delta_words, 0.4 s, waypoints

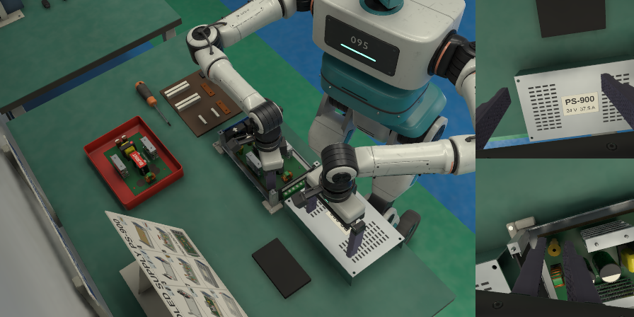R -10 1216 790, 0 100 0, -17 0 99, 24. L 123 1099 576, 0 100 0, -57 0 82, 128. Base. Camera 1267, -6 81 58, 100 8 0

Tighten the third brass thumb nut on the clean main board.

R right 0 ccw 55 L right 0 B499500500
